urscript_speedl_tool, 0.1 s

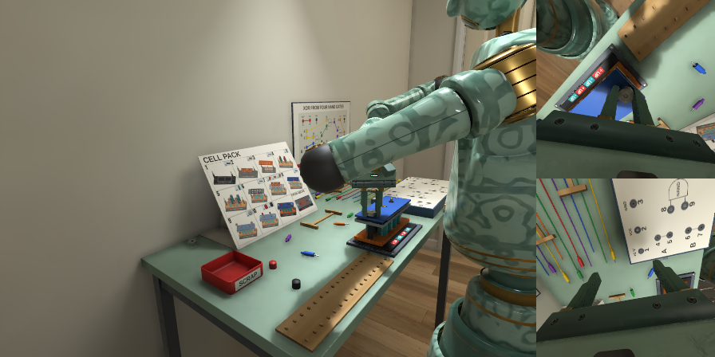R 407 234 1128, -1 100 0, 74 0 -67, 92. L 270 283 767, 0 100 0, -99 0 13, 24. Base. Camera 388, -1 22 97, 100 5 0

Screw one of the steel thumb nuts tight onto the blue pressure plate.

speedl(in_tool([0.000, 0.000, 0.000, 0.00, 0.00, 0.00]), a=5) # right
rq_move(43) # right
speedl(in_tool([0.000, 0.000, 0.000, 0.00, 0.00, 0.00]), a=5) # left
rq_move(167) # left
set_base([0.000, 0.000, 0.00])
